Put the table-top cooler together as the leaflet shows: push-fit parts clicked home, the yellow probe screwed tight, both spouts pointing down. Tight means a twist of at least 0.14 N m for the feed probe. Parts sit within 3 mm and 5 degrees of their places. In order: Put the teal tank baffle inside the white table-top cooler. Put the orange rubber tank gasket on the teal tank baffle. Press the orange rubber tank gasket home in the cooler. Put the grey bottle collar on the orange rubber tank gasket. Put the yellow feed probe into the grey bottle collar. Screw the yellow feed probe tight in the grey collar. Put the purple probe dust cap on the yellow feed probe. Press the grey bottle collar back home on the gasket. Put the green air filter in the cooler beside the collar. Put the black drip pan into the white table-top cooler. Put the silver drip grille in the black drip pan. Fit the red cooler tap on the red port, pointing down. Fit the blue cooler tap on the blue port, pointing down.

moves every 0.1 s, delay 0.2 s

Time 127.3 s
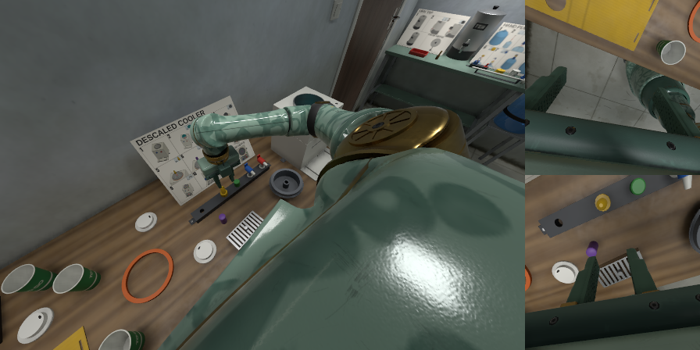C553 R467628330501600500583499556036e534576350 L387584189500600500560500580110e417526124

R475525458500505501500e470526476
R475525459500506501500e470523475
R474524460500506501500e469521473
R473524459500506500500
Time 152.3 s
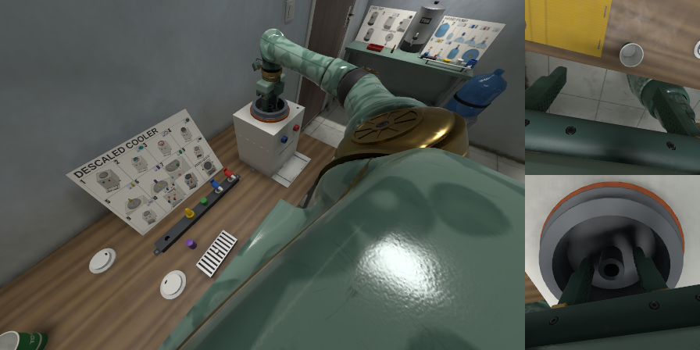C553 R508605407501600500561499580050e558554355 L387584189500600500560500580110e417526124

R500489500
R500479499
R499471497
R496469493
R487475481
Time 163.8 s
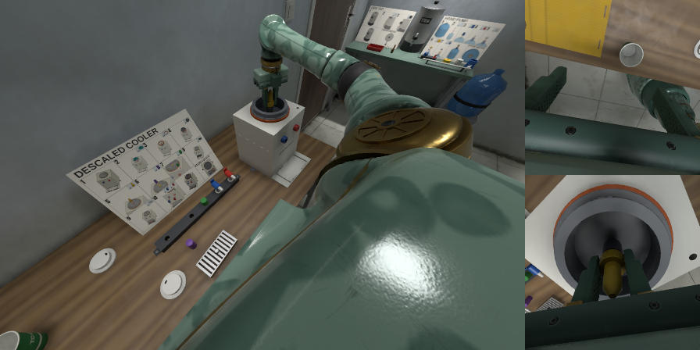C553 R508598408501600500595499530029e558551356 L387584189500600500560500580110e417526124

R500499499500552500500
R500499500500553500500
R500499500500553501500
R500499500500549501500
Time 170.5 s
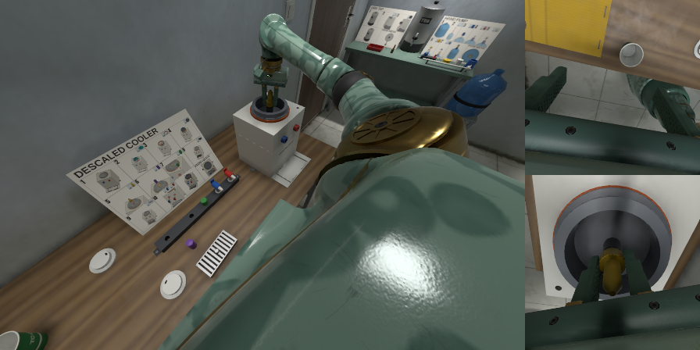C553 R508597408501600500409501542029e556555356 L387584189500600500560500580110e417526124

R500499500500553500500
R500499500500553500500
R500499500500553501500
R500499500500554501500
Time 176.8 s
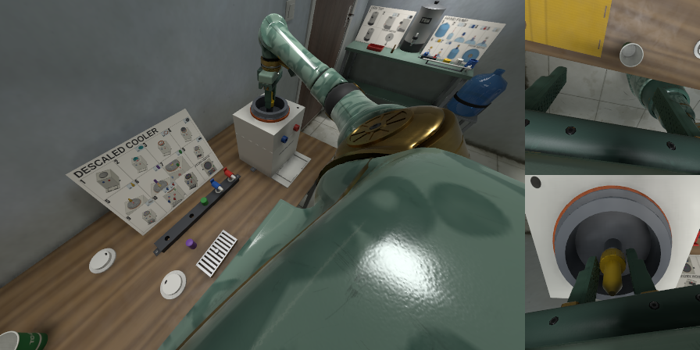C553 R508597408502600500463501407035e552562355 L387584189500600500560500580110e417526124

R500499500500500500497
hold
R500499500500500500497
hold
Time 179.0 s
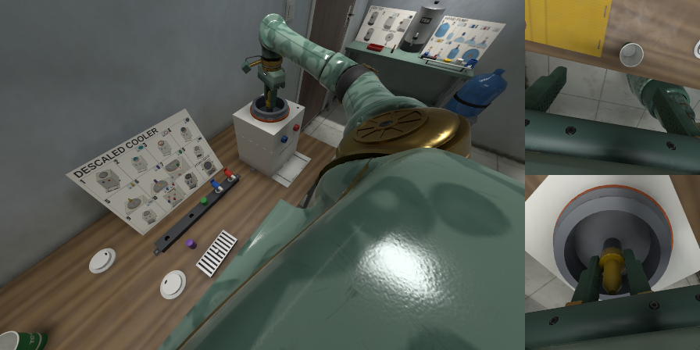C553 R508597408501600500471501596029e557552356 L387584189500600500560500580110e417526124

R499499500500553500500
R500499500500553500500
R500499500500553501500
R500499501500553501500
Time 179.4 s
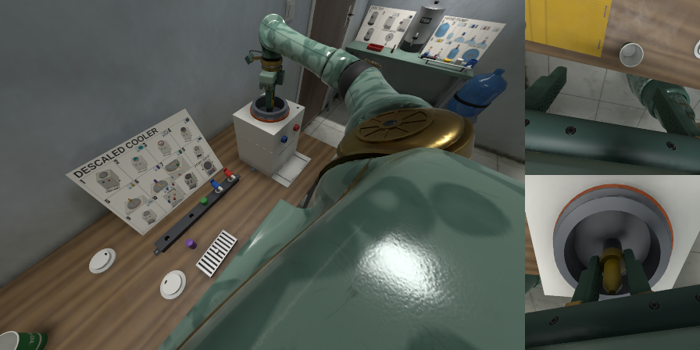C553 R508597407501600500548500588029e558550356 L387584189500600500560500580110e417526124

R500499501500553500500
R500499501500553500500
R500499500500553501500
R500499500500554501500
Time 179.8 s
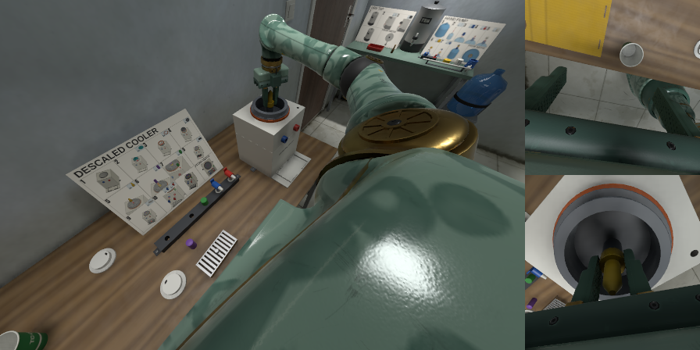C553 R508597408501600499596499526029e558549357 L387584189500600500560500580110e417526124

R500499500500554500500
R500499500500553500500
R500499500500553500500
R500499500500549500500
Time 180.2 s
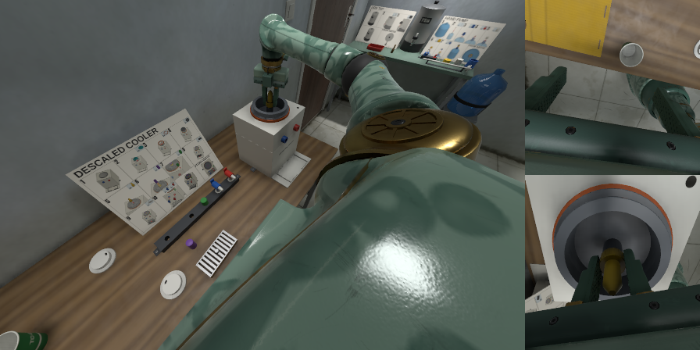C553 R508597408501600500585499448029e559547357 L387584189500600500560500580110e417526124

R500499500501531500500
hold
R500499500500502500500
hold
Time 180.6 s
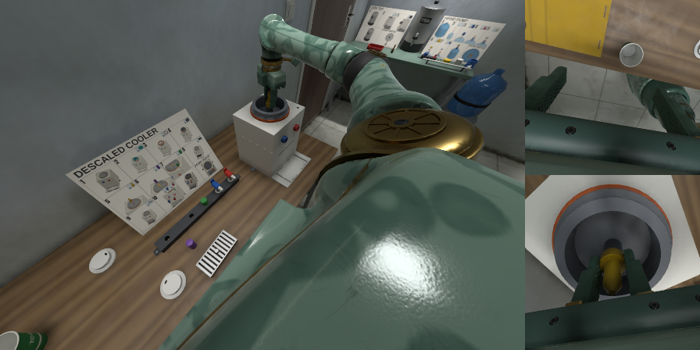C553 R508597408501600500552500415029e559546357 L387584189500600500560500580110e417526124

hold
R500499500500500501515
R500499500500500501509
R500499500
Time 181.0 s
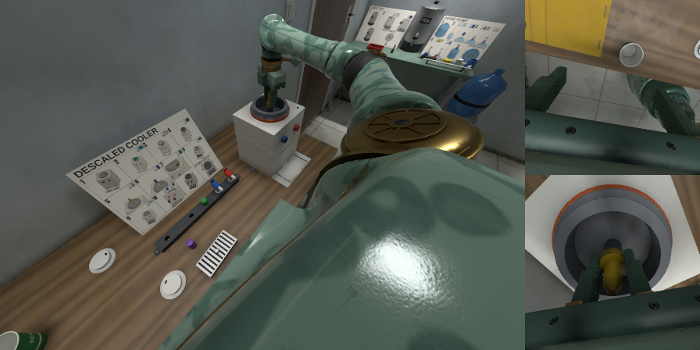C553 R508597408501600500552500415037e559546357 L387584189500600500560500580110e417526124

hold
R500500500500496499500
R500500500500478499500
R500500500500458500500
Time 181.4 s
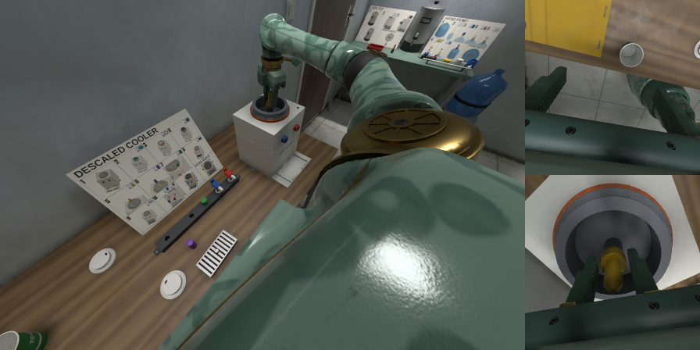C553 R508597408501600500554499416038e559546357 L387584189500600500560500580110e417526124

R500500500500449500500
R500499499500448500500
R500499499500448500500
R500499500500447500500
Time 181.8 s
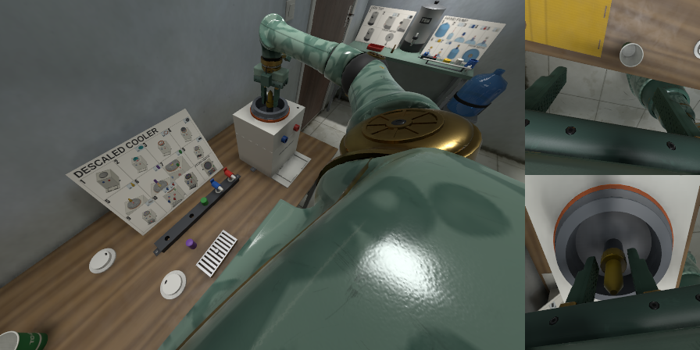C553 R508597408501600500595499470038e559547357 L387584189500600500560500580110e417526124

R501500500500447500500
R500500500500448500500
R500500500500448500500
R501500499501448499500
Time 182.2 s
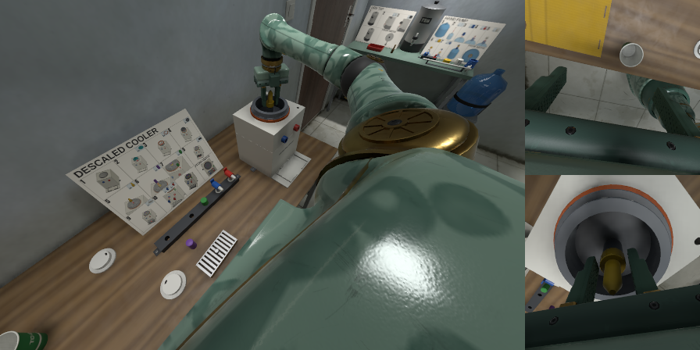C553 R508597408500600499588500548038e558549356 L387584189500600500560500580110e417526124

R501499499501447500500
R500499500500447500500
R500500500500448499500e495508500
R500500500500448499500
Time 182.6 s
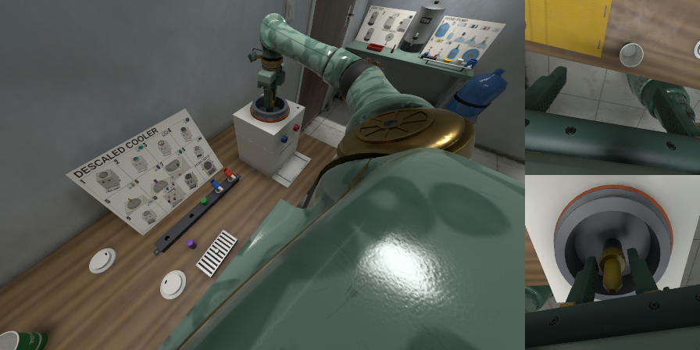C553 R508597408500600499527500596038e558551356 L387584189500600500560500580110e417526124

R500500500500448500500
R500500500500447500500
R501500499500447500500
R501499500501448500500
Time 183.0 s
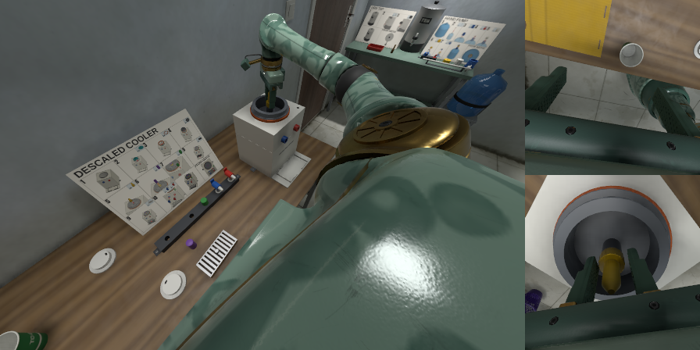C553 R508597408501600499451501587038e556554356 L387584189500600500560500580110e417526124

R500499500501448500500
R500499500500448499500
R500500500500448499500
R500500500500448500500
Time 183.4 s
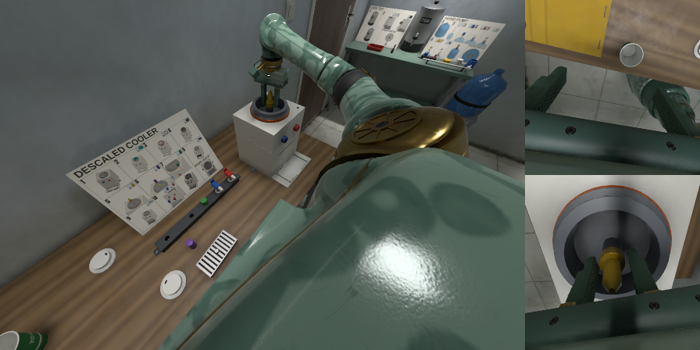C553 R508597408501600500403501526038e555556356 L387584189500600500560500580110e417526124

R500500500500448500500e496510498
R500500499500448500500
R500500499500447500500
R501500500500451500500
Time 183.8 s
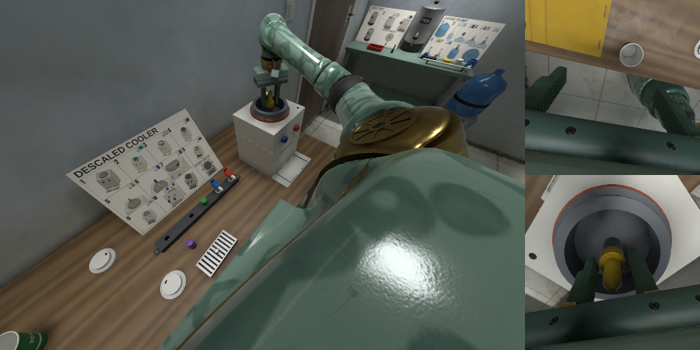C553 R508597408501600500414501449038e554559355 L387584189500600500560500580110e417526124

R501500500500470500500
hold
hold
hold
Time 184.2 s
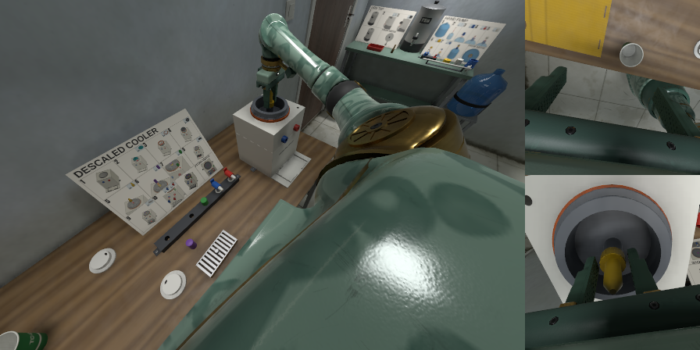C553 R508597408501600500446500416038e553561355 L387584189500600500560500580110e417526124

hold
R500501499500500500497
R500501499500500500496
hold
R500499500500500500497
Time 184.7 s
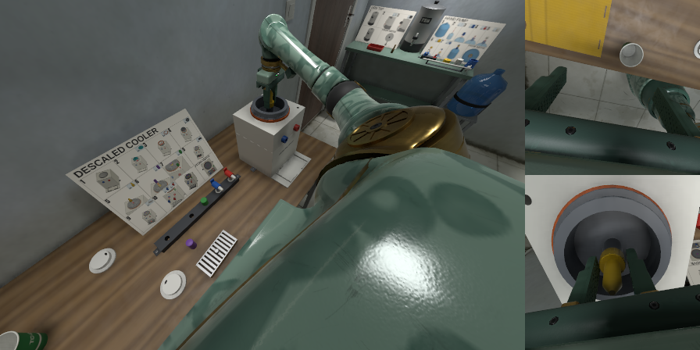C553 R508598407501600500446500416034e553561355 L387584189500600500560500580110e417526124

hold
R500500500500500500497
hold
hold
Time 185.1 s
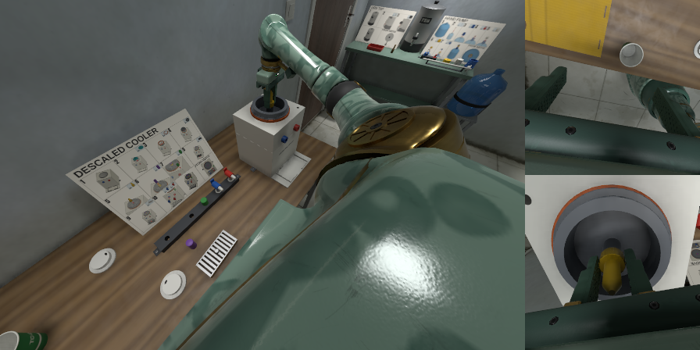C553 R508597408501600500446500416029e553561355 L387584189500600500560500580110e417526124

R500500499500501500500
R500500500500507500500
R500500500500515500500
R500500500500531500500
R500500500500545500500e503496500
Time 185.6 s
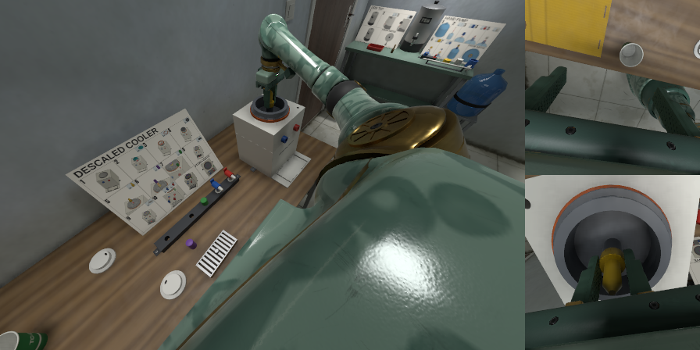C553 R508597408501600500437501422029e553561355 L387584189500600500560500580110e417526124

R500500500500551500500
R500500500500553500500
R500500500500553500500
R500500500500553500500
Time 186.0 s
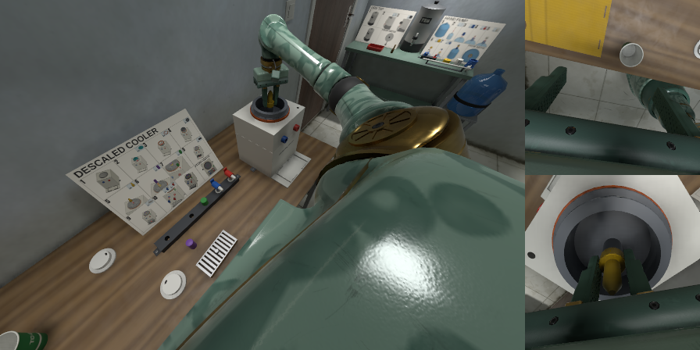C553 R508598408501600500401501484029e554558356 L387584189500600500560500580110e417526124

R500500500500553500500
R500500500500553500500
R500500500500553500500
R500500500500553500500
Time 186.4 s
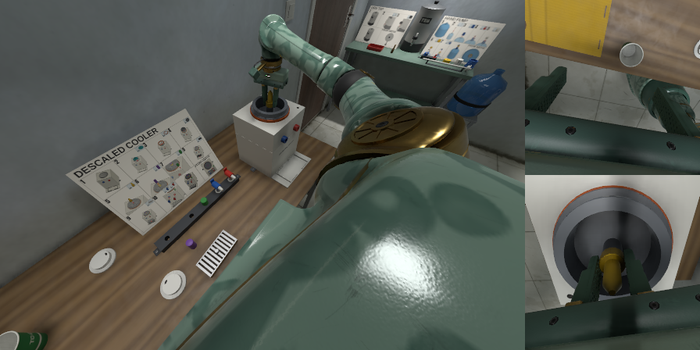C553 R508598408501600499420502560029e556555356 L387584189500600500560500580110e417526124

R500500500500552500500
R500499500500552500500
R499499500500553501500
R499499501501553501500
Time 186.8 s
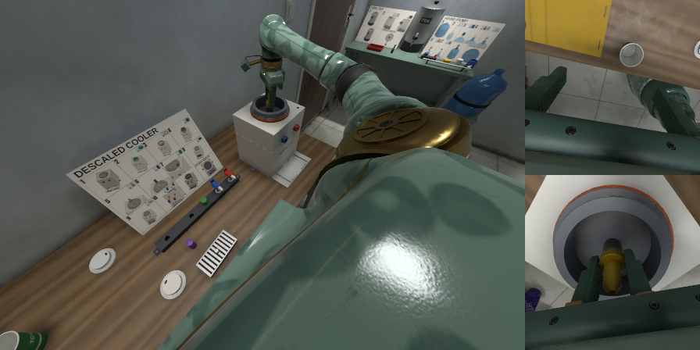C553 R508598408501600499487501599029e557552356 L387584189500600500560500580110e417526124

R500499501500553500500
R500499501500553500500
R500499501500553500500
R500499500500552501500
